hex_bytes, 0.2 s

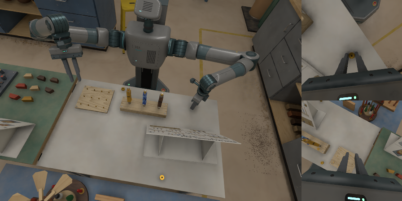R -339 666 519, 8 92 -38, -98 0 -20, 25. L 354 920 529, 0 100 0, 62 0 78, 28. Base. Camera 1756, 6 85 52, 100 -7 0

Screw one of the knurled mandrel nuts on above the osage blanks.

800800800800800800CEB800800800800800800FF5800800800
